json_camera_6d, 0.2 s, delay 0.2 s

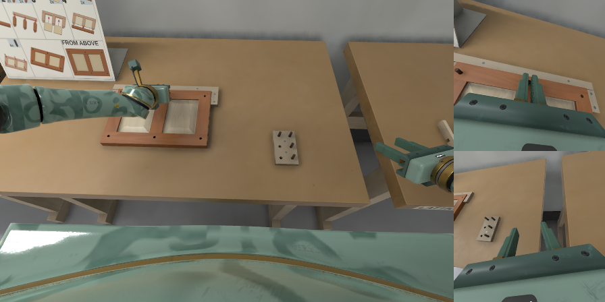R 406 -14 530, -20 -43 88, 97 -21 12, 46. L -228 -216 731, 2 -45 89, 100 3 -1, 7. Base. Camera 1469, 0 -47 -88
{"right": {"position": [0.406, -0.014, 0.530], "rotation": [-0.131, -0.881, -0.455, 0.972, -0.205, 0.117], "gripper": 0.046}, "left": {"position": [-0.228, -0.216, 0.731], "rotation": [0.019, -0.892, -0.452, 1.000, 0.027, -0.010], "gripper": 0.007}, "base": [0.000, 0.000, 0.000]}

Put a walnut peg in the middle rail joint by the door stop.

{"right": {"position": [0.406, -0.014, 0.530], "rotation": [-0.131, -0.881, -0.455, 0.972, -0.206, 0.117], "gripper": 0.046}, "left": {"position": [-0.228, -0.217, 0.741], "rotation": [0.019, -0.891, -0.453, 1.000, 0.027, -0.010], "gripper": 0.000}, "base": [0.000, 0.000, 0.000]}
